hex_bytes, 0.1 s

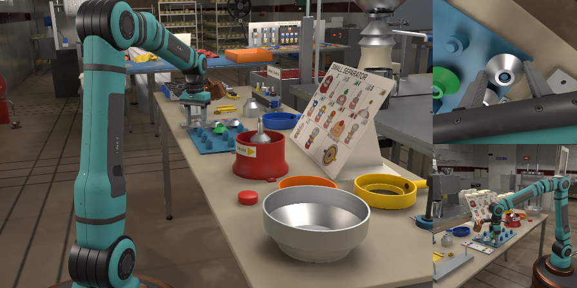R -89 414 1591, 0 100 0, -85 0 53, 57. Camera 445, -1 30 95, 100 3 0

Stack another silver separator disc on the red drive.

846780729800800800866
